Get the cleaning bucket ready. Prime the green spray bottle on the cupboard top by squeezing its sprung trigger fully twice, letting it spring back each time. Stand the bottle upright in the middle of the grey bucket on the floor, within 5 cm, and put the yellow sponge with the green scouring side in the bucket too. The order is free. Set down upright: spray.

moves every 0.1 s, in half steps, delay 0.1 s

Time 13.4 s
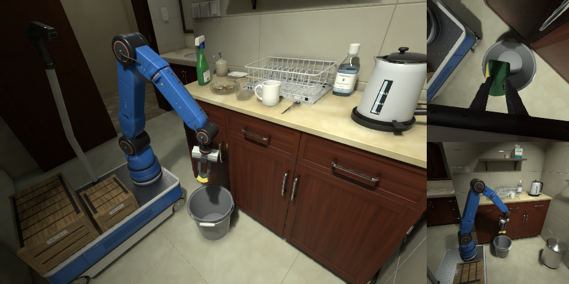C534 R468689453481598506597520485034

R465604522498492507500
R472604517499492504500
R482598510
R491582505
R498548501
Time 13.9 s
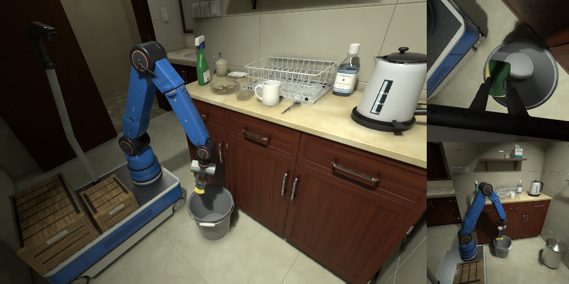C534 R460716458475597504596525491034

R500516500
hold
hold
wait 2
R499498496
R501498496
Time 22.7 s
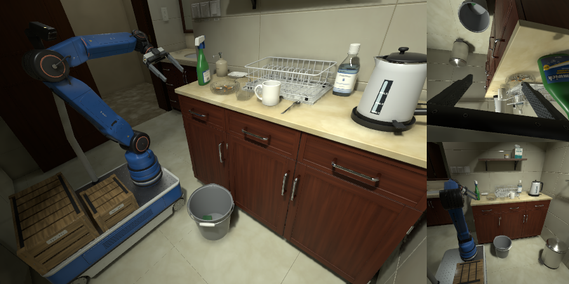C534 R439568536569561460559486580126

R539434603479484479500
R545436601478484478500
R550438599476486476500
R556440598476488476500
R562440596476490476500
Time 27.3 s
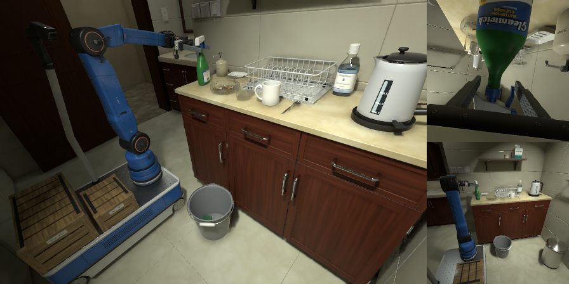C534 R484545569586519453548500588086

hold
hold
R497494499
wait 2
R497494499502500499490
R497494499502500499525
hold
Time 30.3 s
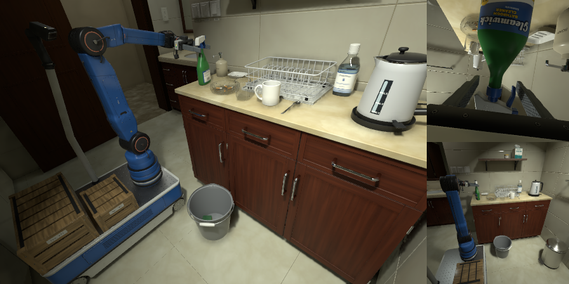C534 R484545568586519453548500588093

hold
hold
hold
hold
R466490517
R431482534502500499460
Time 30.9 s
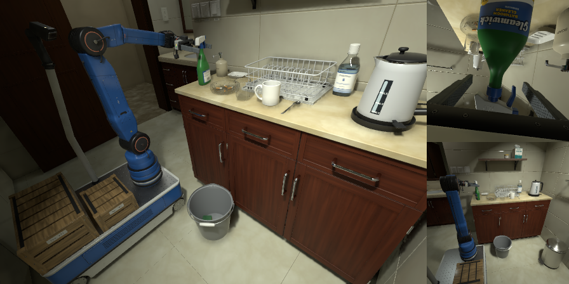C534 R484545569586519453548500588126

R410472545509504501460
R414470540519510507460
R433470527528514510500
R454472513533518511500
R471474503535518512489
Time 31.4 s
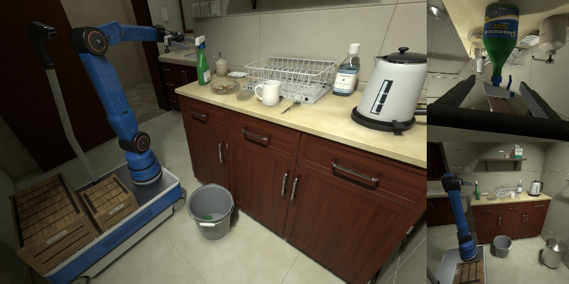C534 R466540577583527451552492585096

R479476500535518512500
R486474496535520510500
R491476497535520510500
R494478494535520510500
R495476491535518510500
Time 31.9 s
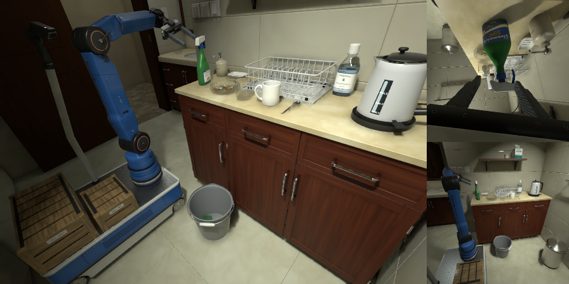C534 R461535578572547450565476572085

R498476492535518510500
R498476492535520510500
R500478494535520510500
R502480493535520510500
R504480492535520510500
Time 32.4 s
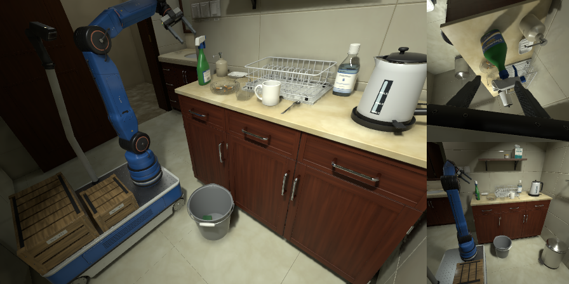C534 R461529576558570458580463548085

R506480492534520508500
R506482492534520508500
R507482489533520511500
R510484491533520511500
R512486490533522511500
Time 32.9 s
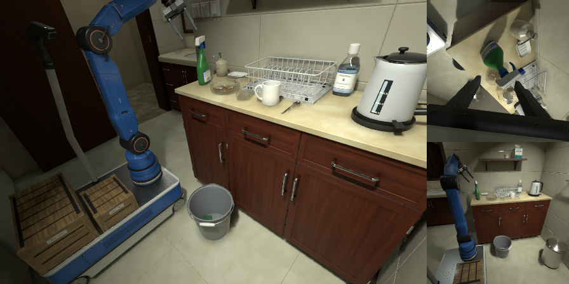C534 R463526574544585472589460521085

R512488490533522511500
R512488490533522511500
R514488491533522511500
R514488491533522511500
R516490491533522511500
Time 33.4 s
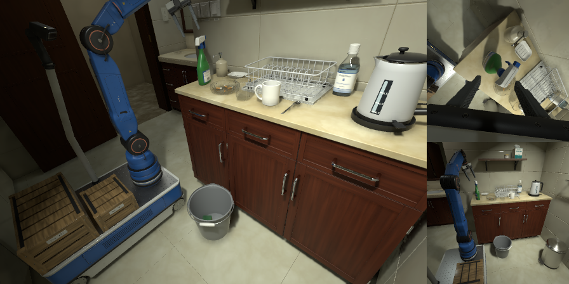C534 R467523572532594491594468492085

R516488491532522509500
R518488490533522511500
R516488491533522511500
R518490490533522511500
R518488492531522511500
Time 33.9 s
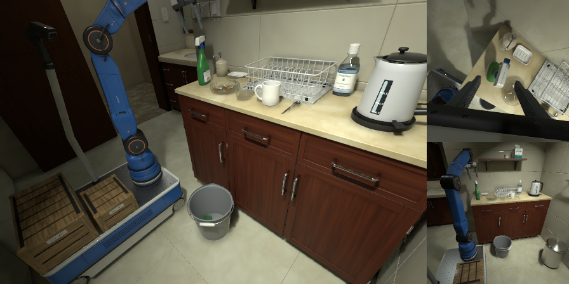C534 R472522569522597513593483467085

R517488493528520510500
R513490494524516509500
R505490496516510503500
hold
hold
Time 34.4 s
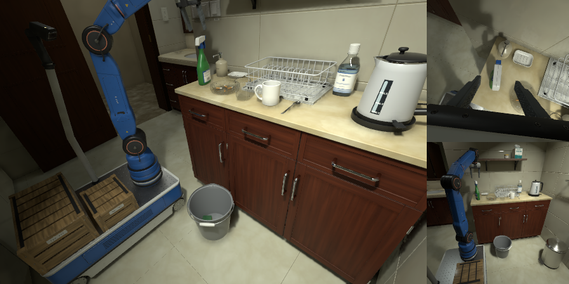C534 R476520568518593531587500451085

R497498499500500500500
hold
hold
R499520509500494500500
R502544518498490501500
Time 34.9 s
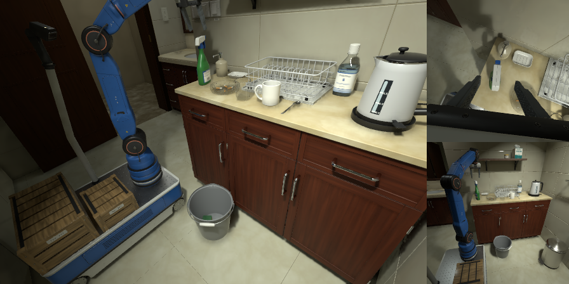C534 R476520568518593531587500450085

R502558520498490501500
R503552516500494500500
R502548512
R504542511
R500524506
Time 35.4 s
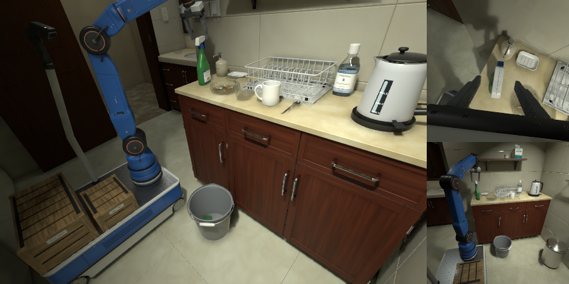C534 R478533572516593532590500456085

hold
hold
R496494501499500498460
R496496501499500498460
R496496501500500500460
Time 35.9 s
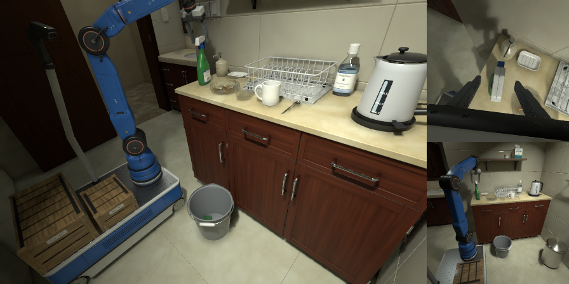C534 R478537572516593532590500456085

R497496499
R497496499500500500460
R497496499500500500460
R498496501500500500460
R498496501500500500460
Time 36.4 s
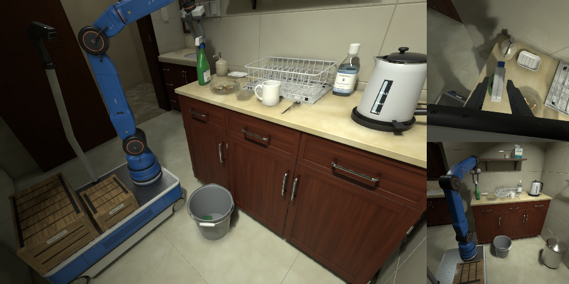C534 R478537572516593532590500456045

R496496501499500498460
R496496499499500498490
R497496499500500500490
R497496499500500500490
hold
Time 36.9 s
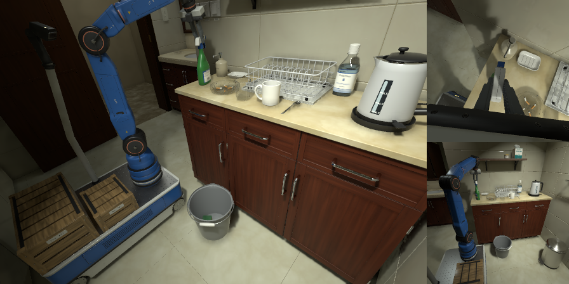C534 R478537572516593532590500455024

hold
R498496501
hold
hold
hold
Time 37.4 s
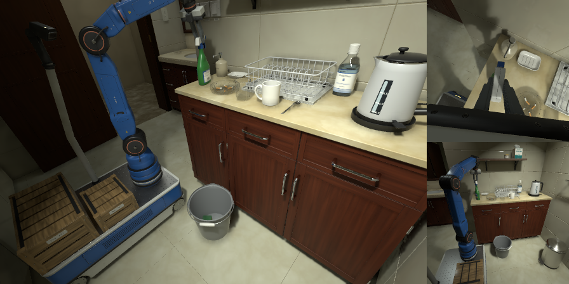C534 R478537572515593532590500455024

R497472499
R495448497
R488424483501498497500
R482420464
R474424437
R468442424499498498500
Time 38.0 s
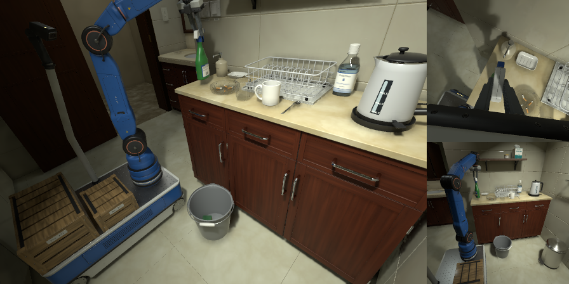C534 R477525569515593532590501456024

R468462424
R471478436
R482486462
R488488483499500498500
hold
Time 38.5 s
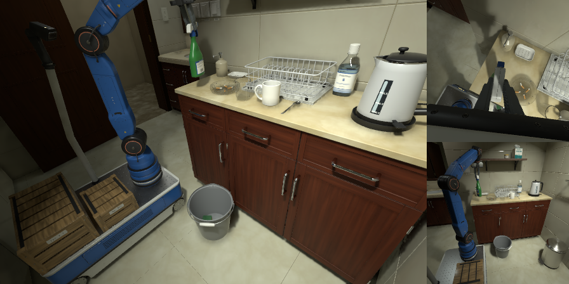C534 R470518553515593533590500457024

hold
hold
R487492471500498500500
R474490439
R462492407499498498500
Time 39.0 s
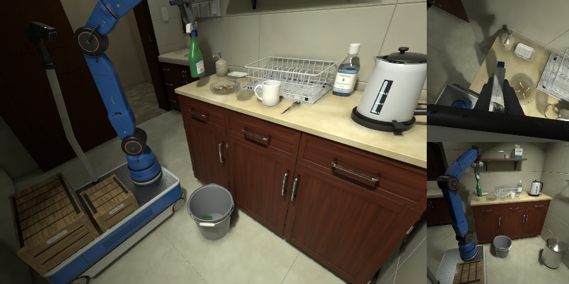C534 R470518552515593532591500458024

R459498396499498498500
R454506389
R456512388498498501500
R461522389496496499500
R464530392
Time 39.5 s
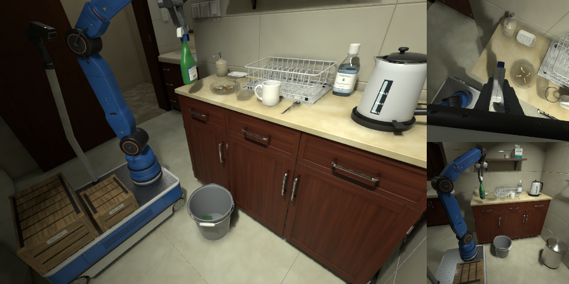C534 R461520526515593534591500459024

R471542396500496500500
R477554400
R486568408498496501500
R492578416
R502588426499496503500
